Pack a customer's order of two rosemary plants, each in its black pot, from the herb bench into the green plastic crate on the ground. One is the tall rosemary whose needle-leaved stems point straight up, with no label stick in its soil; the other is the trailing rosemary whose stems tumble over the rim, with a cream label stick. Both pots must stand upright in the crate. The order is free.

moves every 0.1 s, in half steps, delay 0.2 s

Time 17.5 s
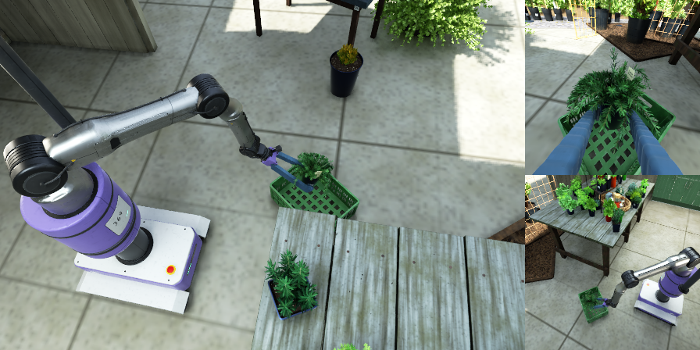C561 R528910466567574493490500401080e431728457

R497580507505498518500
R497582507504498515500
R497578505502498510500
R499574502503498504500
R503570499
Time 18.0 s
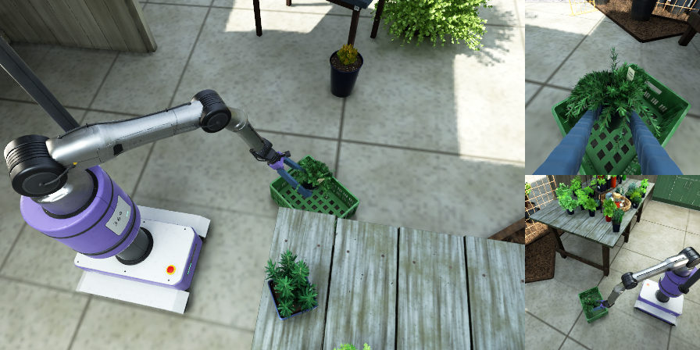C561 R527931468554584493489499401080e431742452

R502570501
R502560501
R502544501
R502528501
R502518501
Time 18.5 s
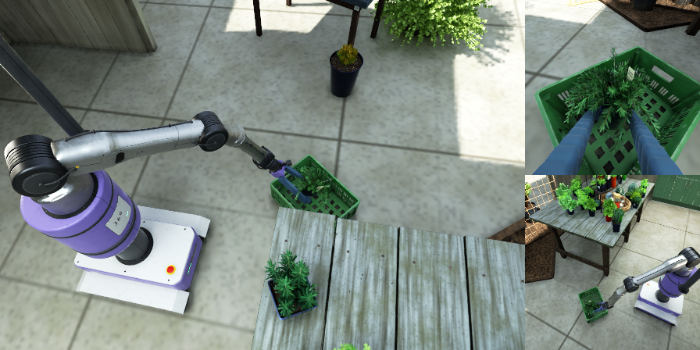C561 R527950468554584495490500401080e425765446

R502514501
R501510503
R499502502
hold
R500496500
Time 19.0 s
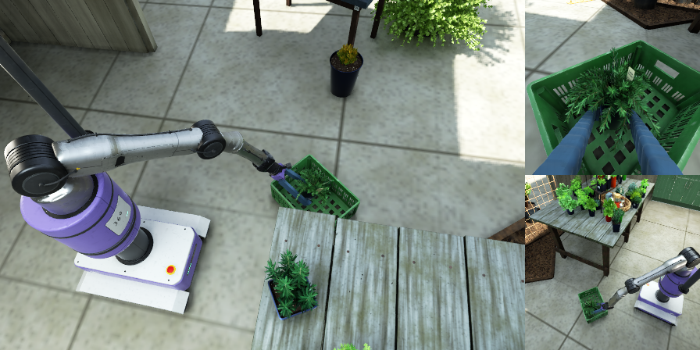C561 R527956468554584495490500400080e421775444

hold
R500494500500500500500
hold
hold
hold
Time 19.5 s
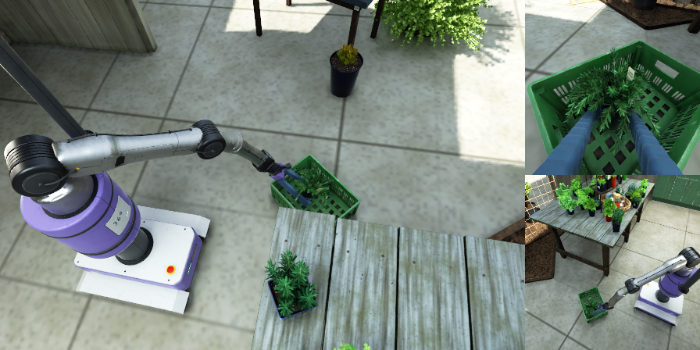C561 R527956468554584495490501401080e421775444

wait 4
R500494500500500500522
R500496500
hold
hold
hold
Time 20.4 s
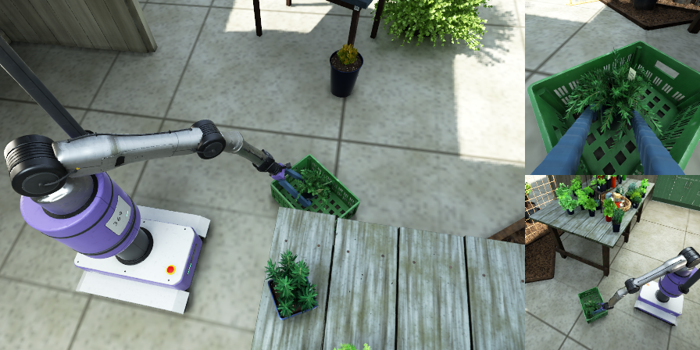C561 R527956468554584495490501401102e421775444

R496492500
R491484500499500502500
R479468501
R466448501
R457430502
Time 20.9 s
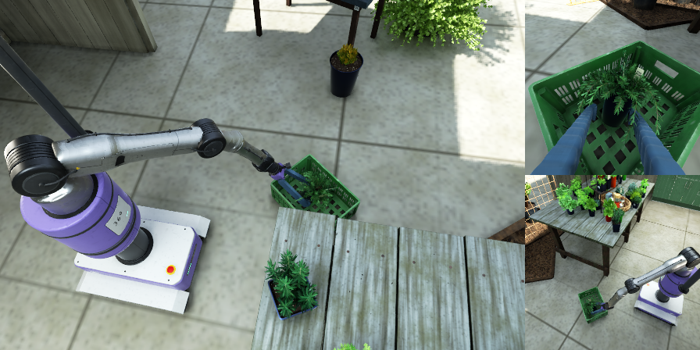C561 R527955468554584495490501400102e422773445

R448420502497500501500
R446412501496502503500
R449410500
R453406500497506505500
R458406500497510505500
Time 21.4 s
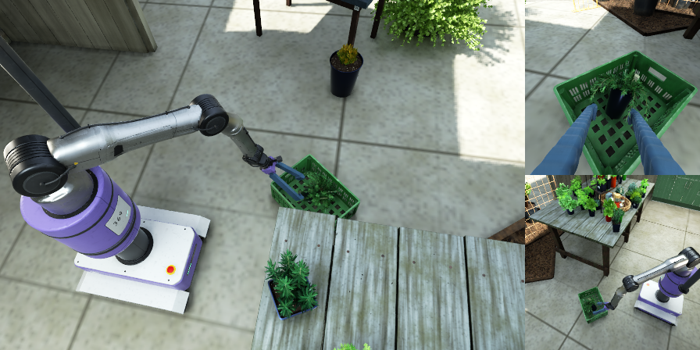C561 R515937470555583496491501400102e428747455

R466410497497510507500
R473420496497510507500
R479438497497510505500
R486458498497508505500
R492478498
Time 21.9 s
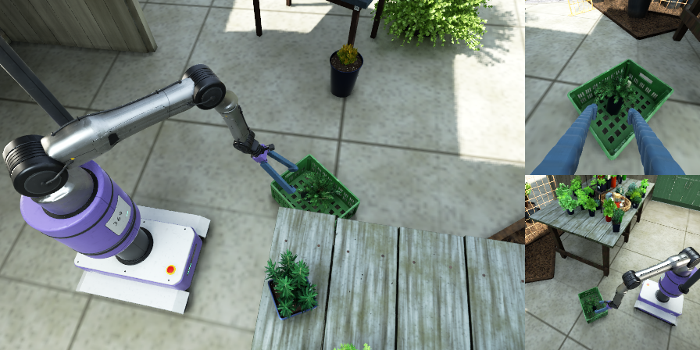C561 R506914471552585494485501401102e429719462

hold
R498496499
hold
hold
R501504498501502498500
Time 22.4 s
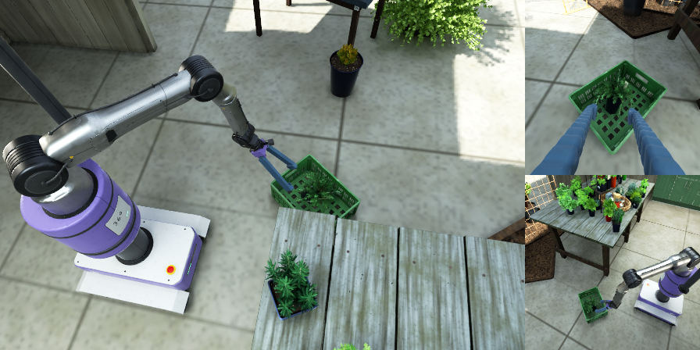C561 R504908470550586491482500402102e428713463

R507516495504504497500
R518536491508510497500
R530558488513516495500
R536568489513516495500
R538568490511512496500
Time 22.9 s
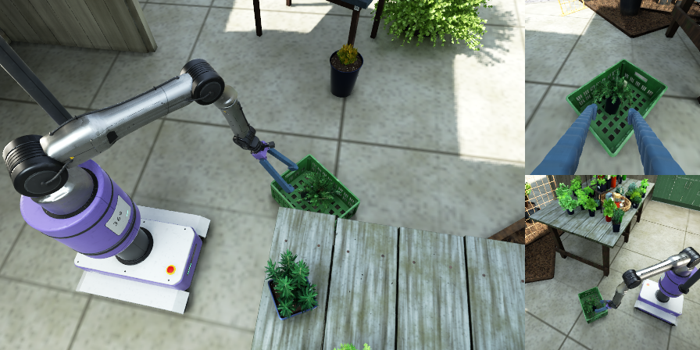C561 R506913469550586491478503403102e429718462

R539560492509506495500
R534556494507502495500
R534552494506500496500
R534550494
R535550497504498497500
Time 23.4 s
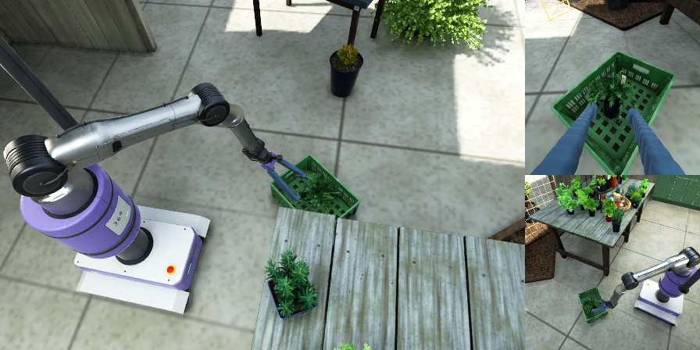C561 R515931467552585493468512406102e430739454

R536552499502498496500
R534550499
R530544497
R528536498
R524530501
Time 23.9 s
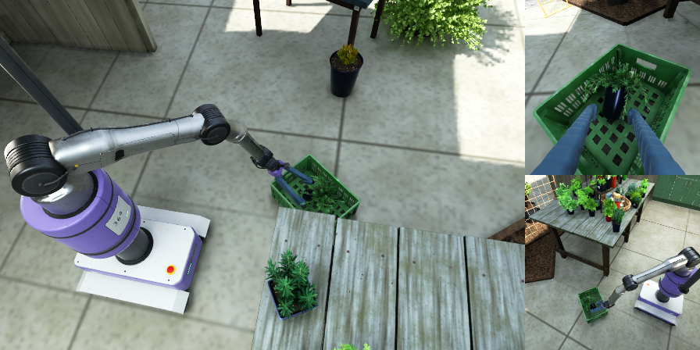C561 R524946465552585494468513406102e428759447

R521526501
R517522502
R513514502
R508504502
hold
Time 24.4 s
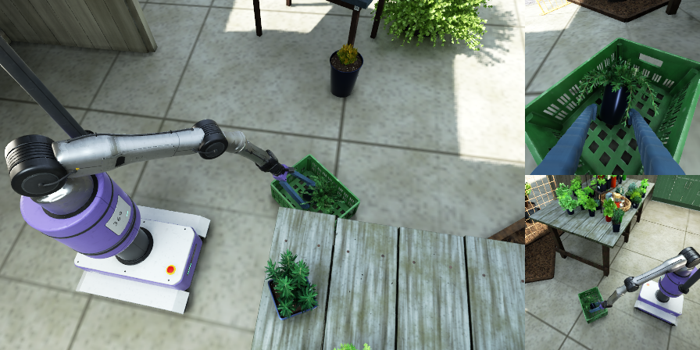C561 R529955465552585494468513406102e423773442

hold
hold
hold
hold
R502496501
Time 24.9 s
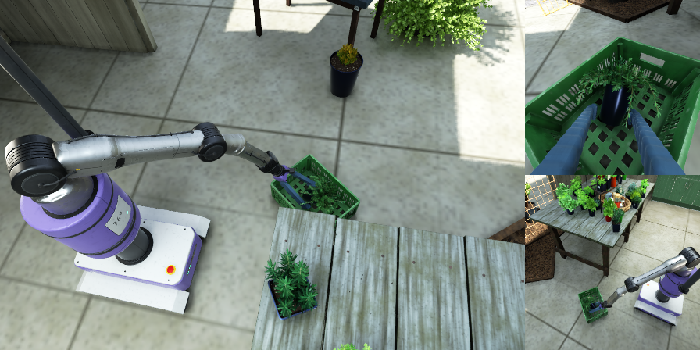C561 R530956465553585495469514406102e423776441

hold
hold
hold
R501498498502502501500
R503498499504506500500
R503498499505510498500
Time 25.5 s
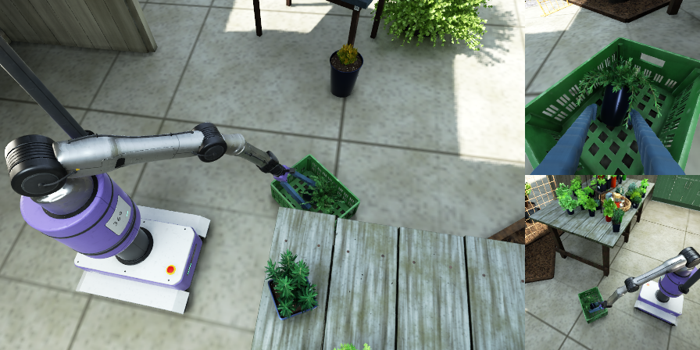C561 R531955465553585495469514406102e422776441

R503498499507512499500
R503498499507512499500
R503498499505508498500
hold
hold
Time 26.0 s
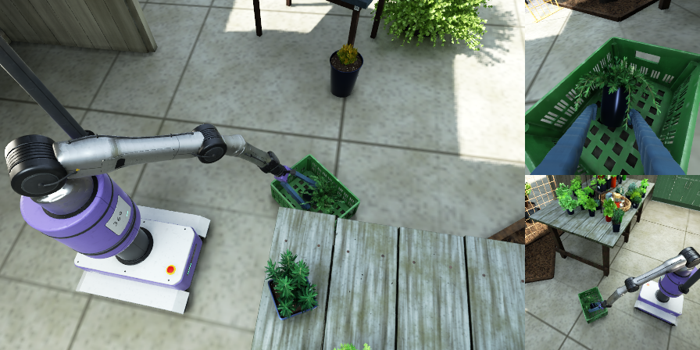C561 R532956465553585495461519410102e422777440

hold
R500496500500500500477
hold
hold
hold
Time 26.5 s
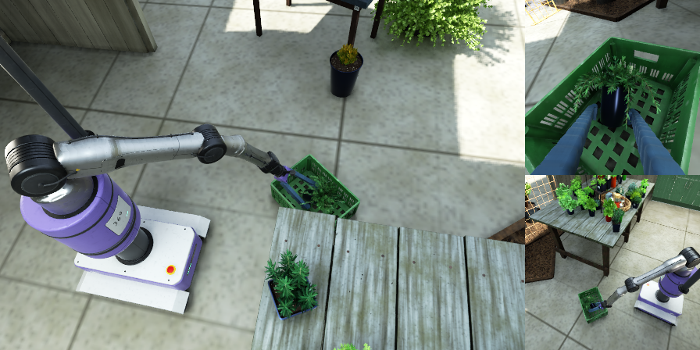C561 R532956465553585495459520411089e422777440

hold
hold
R499498502500500500494
R499502502
R500504500
R500504500
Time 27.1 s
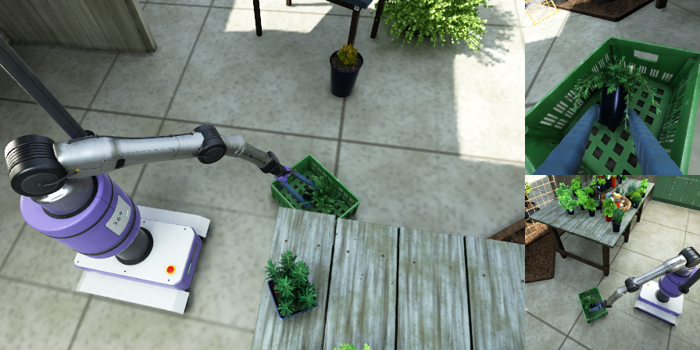C561 R532956465553585495459520411080e422778440

hold
hold
R499502502
R497500501
hold
hold
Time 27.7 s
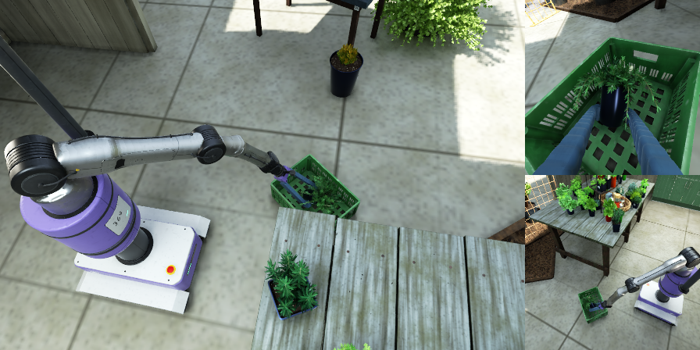C561 R532956465553584494459520411080e421778440

R496502503499496502500
R494502504497494501500
R490502506496492503500
R489502508496492503500
R489504508496492503500
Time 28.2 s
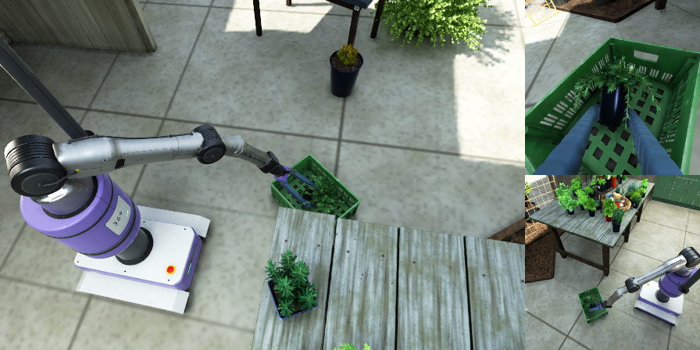C561 R532956465554584494459520411080e421778440

R488504507496492503500
R487504509498490504500
R487504509498490504500
R487506509498490504500
R486506511496492505500
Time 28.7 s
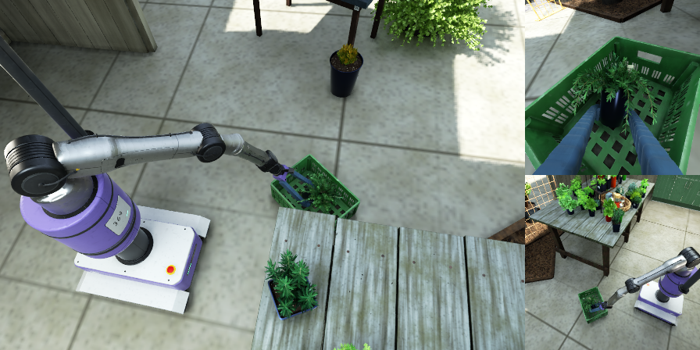C561 R530956466553584494464516408080e421778442

R487506509496492503500
R489508508497490501500
R489508508499490502500
R489508508497490505500
R490508506497490505500
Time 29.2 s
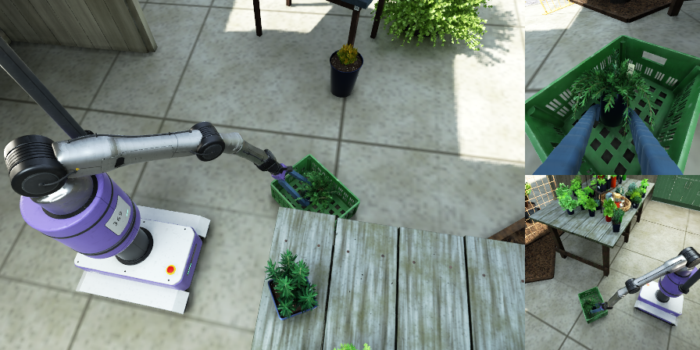C561 R528957467553585494470512405080e420777443

R492506507496490503500
R495506506497492501500
R495506506499494502500
hold
R496504503502496501500
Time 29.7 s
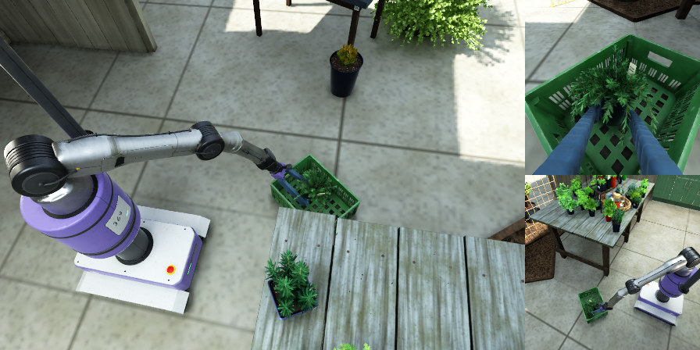C561 R526957469552585493476507403080e420777444

hold
hold
hold
R497504501501498503508
hold
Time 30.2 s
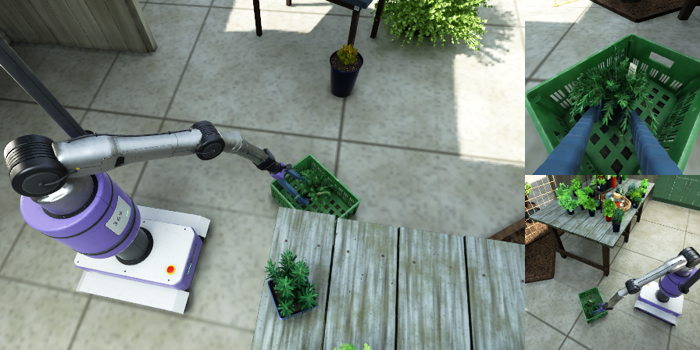C561 R526957469552585494478507403080e420777444

R498502499
R500502496
R502502492
R503502490
R502500487
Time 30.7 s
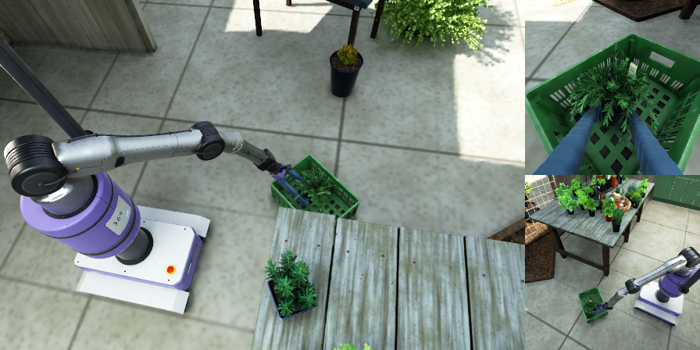C561 R526958469552585495479507403080e420777444

R501500485497498501500
R502502483
R498502486
R495502487496498503500
R492504489
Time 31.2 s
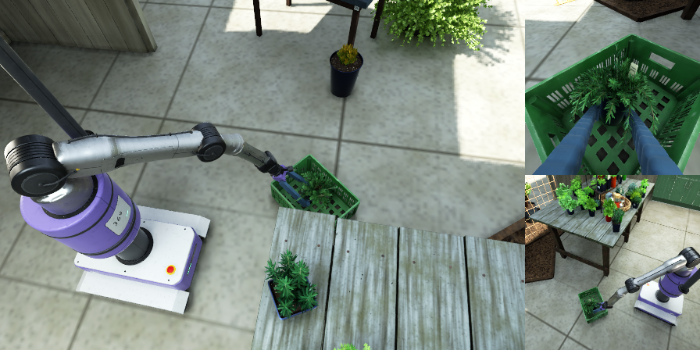C561 R527958467552585496480507402080e421777442

R487504494496498503500
R487504496
R488502497496498503500
R487502498496498503500
R487502498496498503490
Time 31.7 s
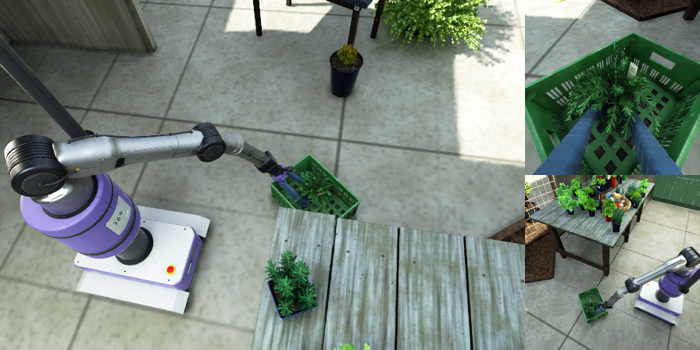C561 R526959466551586495482505402079e421777442

hold
R495500497499500502510
hold
hold
R500496500500500500490
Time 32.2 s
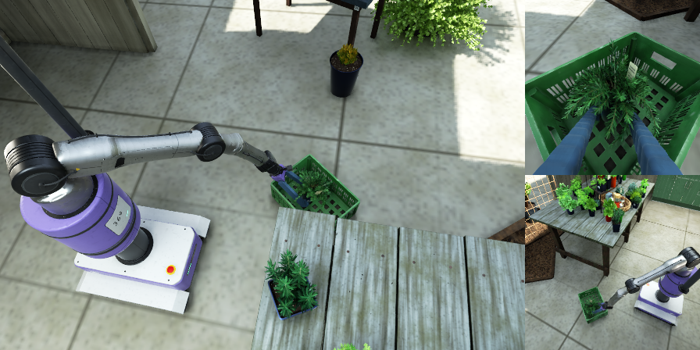C561 R525959466550586494484503401082e421777443

hold
hold
R498496499
R500496500
hold
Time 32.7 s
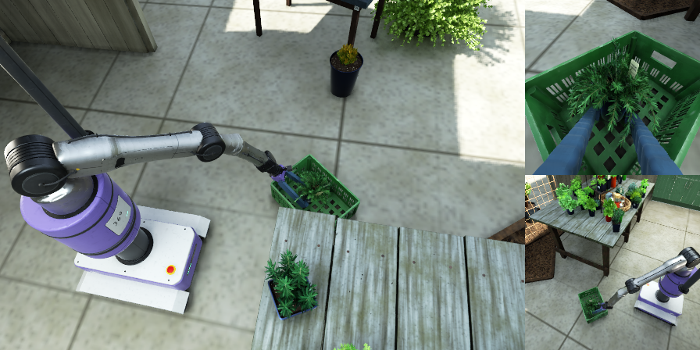C561 R524960466550586494484503401079e420778442

hold
hold
hold
R500496500500500500521
hold
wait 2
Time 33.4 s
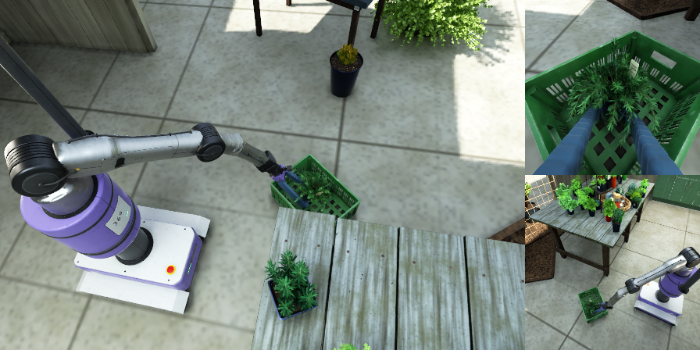C561 R524960466550587494484503401084e420778442

hold
hold
R494486499
R487476500
R483464503
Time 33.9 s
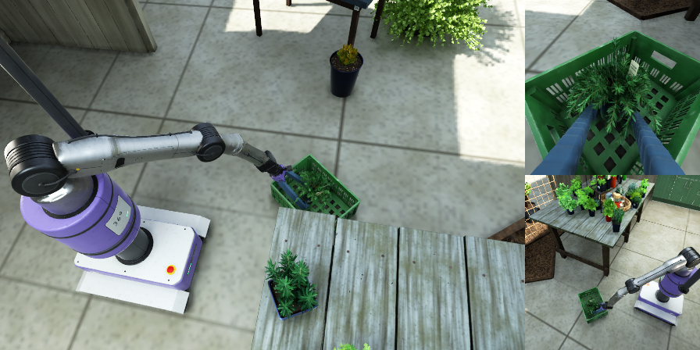C561 R525960467550587494484503401100e420778442

R477458502
R475454501
R473454500
R474454499
R474454499
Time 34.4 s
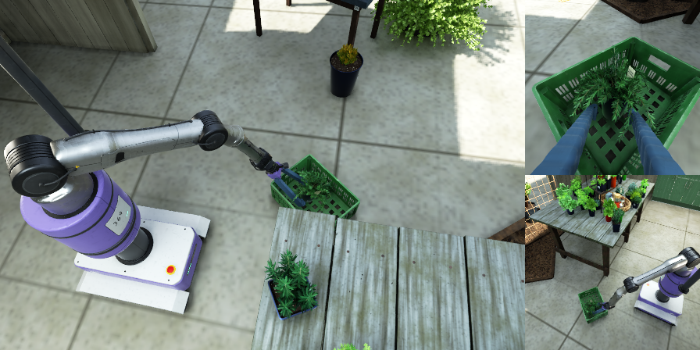C561 R520951468551586495484504401100e425763448

R474454499
R475452501
R471448500
R469442501
R466424501497502501500
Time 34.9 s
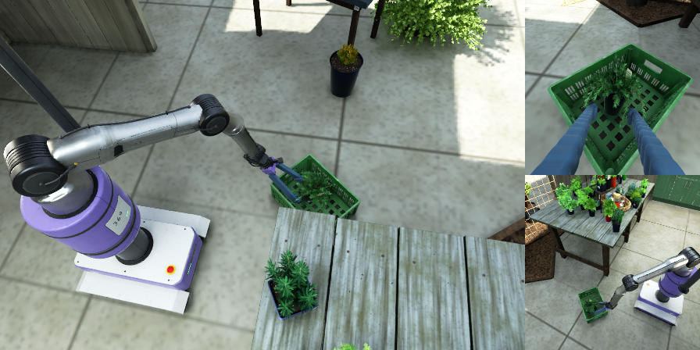C561 R513940468550586495484504401100e429747453

R466408501
R471406501495504502500
R479416499494504504500
R486440498494504504500
R490462497
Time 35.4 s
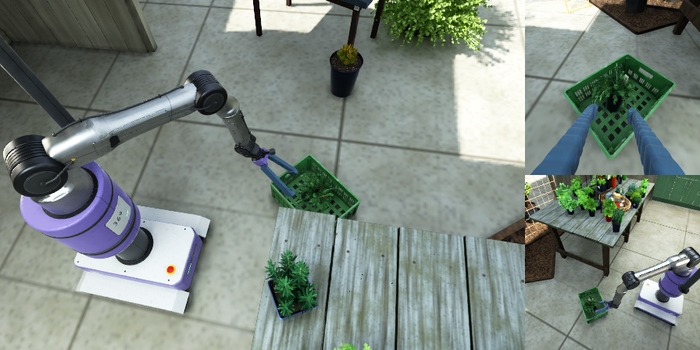C561 R505919469551586494483503401100e429724460

R494484499
R500490500
hold
hold
R512492499498502499500
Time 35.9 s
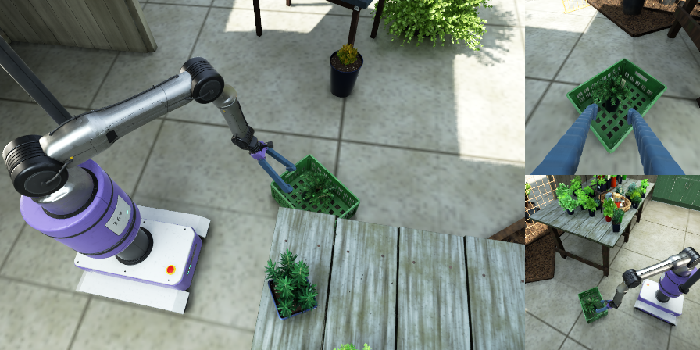C561 R503911469550586491482500402100e429714462

R529486499498504499503
R555478496499506497503
R579470493500508496500
R594472485499510497500
R603480479499512497500
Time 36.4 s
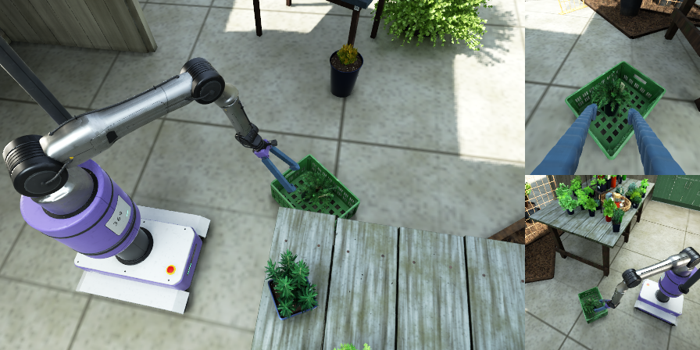C561 R509908469550586489479500402103e430714461

R605494471500512496500
R600508464500510496500
R586522464501506498500
R568530470501504498500
R544528481
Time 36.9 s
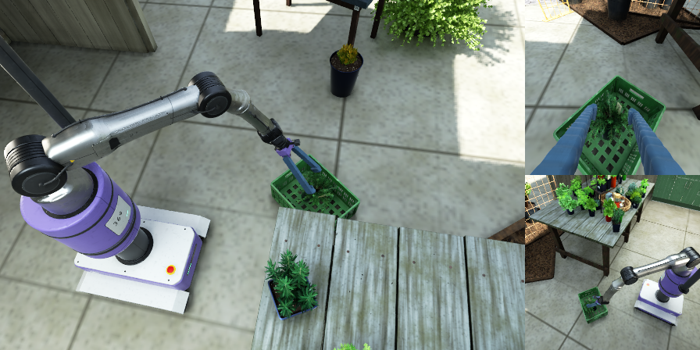C561 R536906462549585483469499405103e435723451

R528524489
R514512494
hold
R502496501
hold
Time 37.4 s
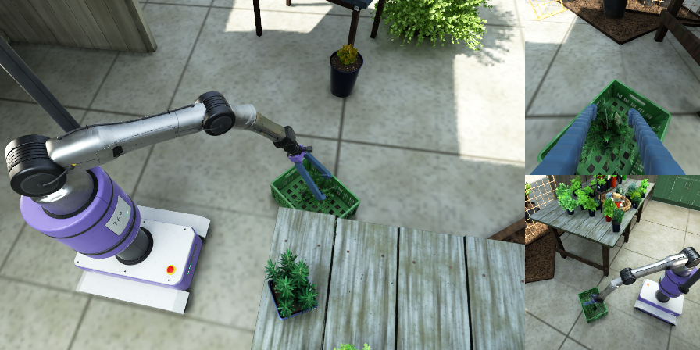C561 R547913457549586482467499406103e436737444

R499498502
R491502505
R480508508
R474514512
R471518515
